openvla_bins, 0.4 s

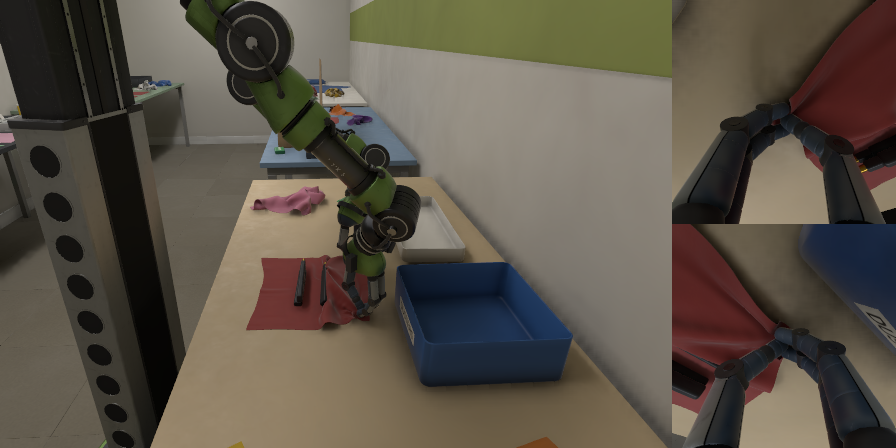R 54 168 858, 1 92 40, 74 26 -62, 0, tips 0 -4 144, 12 -1 145, -12 3 146. L 41 75 1076, -1 91 40, -67 30 -68, 0, tips 0 5 144, 12 -3 147, -12 2 144. Base. Camera 524, 0 -91 -40

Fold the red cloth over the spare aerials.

129 128 126 128 128 128 63 128 101 136 128 151 134 128 153 134 130 127 130 128 128 128 67 128 156 137 128 101 134 128 105 134 128 128 128
